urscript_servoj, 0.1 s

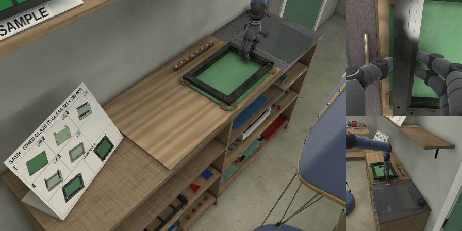R joints 90 75 -111 102 -70 -5 36, 620 -620 60, 0 -1 -100, 17 99 -1, 33, tips 0 -27 176, 15 28 178, -15 28 178. Torso joints 829. Base. Camera 162 823 1124, 37 -58 -73, -84 -54 0
servoj([1.5750, 1.3095, -1.9328, 1.7755, -1.2211, -0.0821, 0.6243])
rq_move(201)
set_thumb([0.000, -0.027, 0.176])
set_index([0.015, 0.028, 0.178])
set_middle([-0.015, 0.028, 0.178])
set_torso([0.829])
set_base([0.000, 0.000, 0.0000])

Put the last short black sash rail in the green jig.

servoj([1.5698, 1.3083, -1.9332, 1.7749, -1.2153, -0.0848, 0.6243])
rq_move(225)
set_thumb([0.000, -0.005, 0.169])
set_index([0.015, 0.009, 0.172])
set_middle([-0.015, 0.009, 0.172])
set_base([0.000, 0.000, -0.0001])
